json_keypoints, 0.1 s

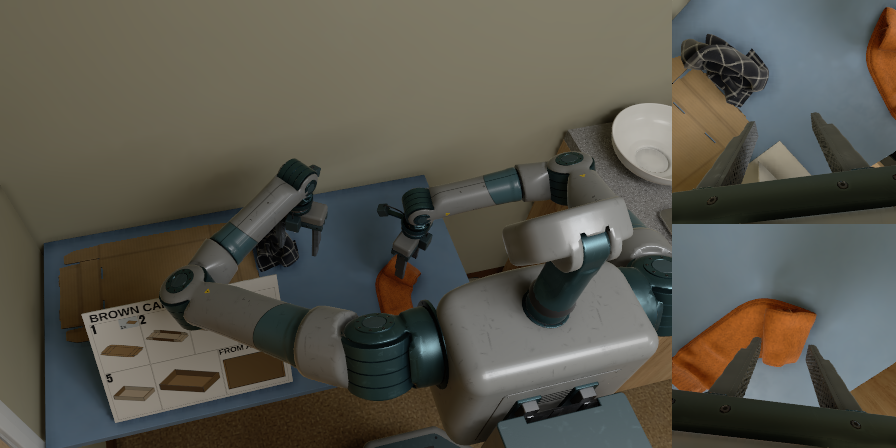R 527 -16 67, 2 -2 -100, 69 -73 3, 62. L 572 263 177, 0 0 -100, -50 -87 0, 74. Base. Camera -306 437 1550, 55 -17 -82, -24 -97 4
{"right": {"points": [524.6, -13.4, 186.7, 498.4, 14.2, 65.7, 554.9, -45.5, 67.8]}, "left": {"points": [572.2, 263.0, 297.4, 548.3, 222.0, 177.5, 595.2, 303.4, 177.2]}, "base": [0.0, 0.0, 0.000]}

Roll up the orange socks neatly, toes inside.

{"right": {"points": [543.4, -31.9, 186.7, 505.6, 9.4, 72.9, 560.8, -50.5, 62.4]}, "left": {"points": [572.1, 263.2, 297.3, 548.3, 222.3, 177.5, 595.1, 303.7, 177.2]}}
